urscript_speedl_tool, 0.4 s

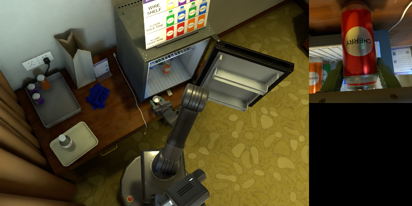R 137 1478 629, -39 53 75, -89 0 -46, 52. Base. Camera 2343, 8 92 38, 100 -9 0

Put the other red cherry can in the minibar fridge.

speedl(in_tool([-0.107, -0.070, -0.043, 0.00, 0.00, 0.00]), a=5)
rq_move(148)
set_base([0.000, 0.000, 0.000])
